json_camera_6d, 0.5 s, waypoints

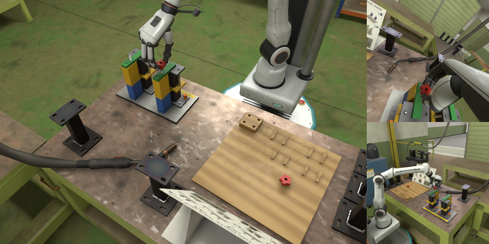R -92 -239 1160, 5 67 74, -79 49 -38, 25, tips 20 43 176, 33 91 178, 8 86 177, -15 61 79, -31 60 72. Base. Camera 981, -5 -65 -76
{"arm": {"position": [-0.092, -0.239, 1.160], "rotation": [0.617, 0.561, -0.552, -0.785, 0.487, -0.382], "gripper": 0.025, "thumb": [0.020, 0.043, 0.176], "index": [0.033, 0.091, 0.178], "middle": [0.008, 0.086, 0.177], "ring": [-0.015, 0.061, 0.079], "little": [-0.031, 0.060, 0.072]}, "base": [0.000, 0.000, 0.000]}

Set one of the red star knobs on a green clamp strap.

{"arm": {"position": [-0.090, -0.230, 1.170], "rotation": [0.617, 0.558, -0.555, -0.785, 0.489, -0.380], "gripper": 0.010, "thumb": [0.027, 0.079, 0.162], "index": [0.030, 0.065, 0.168], "middle": [0.008, 0.073, 0.172], "ring": [-0.015, 0.061, 0.079], "little": [-0.031, 0.060, 0.072]}, "base": [0.000, 0.000, 0.000]}
